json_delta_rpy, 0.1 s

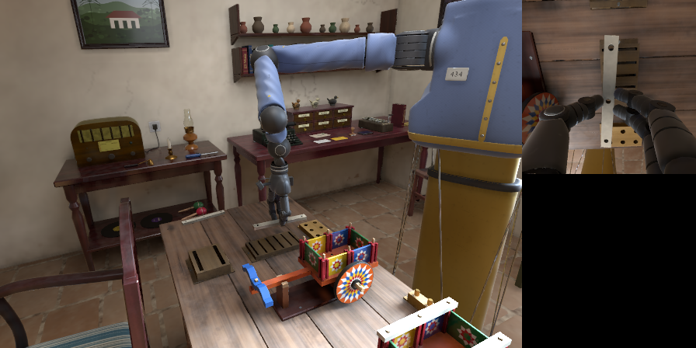R 611 -437 140, 1 -1 -100, -46 -89 0, 16, tips 0 -20 176, 15 17 177, -15 18 177. Base. Camera 1353 223 676, -66 -67 -34, -70 71 -4

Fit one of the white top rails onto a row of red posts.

{"arm": {"position": {"x": 1.4, "y": 20.3, "z": 8.8}, "rotation": {"roll": -0.1, "pitch": -0.2, "yaw": 0.6}, "grip": 0.00}}
